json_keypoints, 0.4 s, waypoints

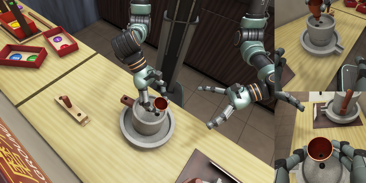R 567 -77 1004, 34 57 -74, 86 -51 0, 45, tips 0 -32 145, 12 30 146, -12 30 147. L 518 100 965, 13 -80 -59, -99 -16 -1, 126, tips 0 83 141, 12 -82 142, -12 -82 142. Base. Camera 878 -121 1491, -58 -7 -81, -17 98 4
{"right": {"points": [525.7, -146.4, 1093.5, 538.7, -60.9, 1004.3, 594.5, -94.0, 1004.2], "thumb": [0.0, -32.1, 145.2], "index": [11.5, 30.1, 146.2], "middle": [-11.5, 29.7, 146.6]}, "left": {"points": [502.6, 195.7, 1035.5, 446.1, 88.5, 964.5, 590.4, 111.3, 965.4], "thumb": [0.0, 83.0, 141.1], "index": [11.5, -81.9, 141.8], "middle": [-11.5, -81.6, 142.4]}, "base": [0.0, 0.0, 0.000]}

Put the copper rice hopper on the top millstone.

{"right": {"points": [527.0, -138.6, 1091.6, 545.5, -56.7, 1002.3, 588.8, -81.9, 1002.2], "thumb": [0.0, -21.3, 142.6], "index": [11.5, 21.4, 144.4], "middle": [-11.5, 20.9, 144.7]}, "left": {"points": [502.5, 195.4, 1035.6, 445.9, 88.3, 964.6, 590.2, 111.0, 965.4], "thumb": [0.0, 83.8, 140.8], "index": [11.5, -82.0, 141.7], "middle": [-11.5, -82.0, 142.2]}}
